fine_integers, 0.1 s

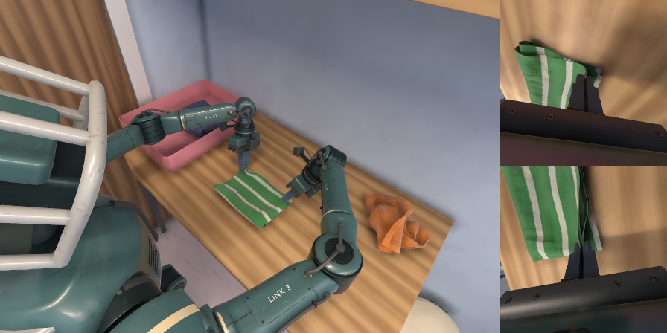R 551 -74 797, -26 37 -89, 96 1 -27, 3. L 547 119 797, -27 -23 -93, 96 0 -28, 3. Base. Camera 92 -340 1475, 50 47 -72, 70 -72 2
55144,-7419,79750,-19387,-18494,-996,266,54689,11885,79672,-21202,-21996,5619,263,0,0,0

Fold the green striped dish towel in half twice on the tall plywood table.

55402,-7373,79238,-19278,-18261,-646,0,54938,11934,79062,-21003,-21856,5897,160,-11,0,0
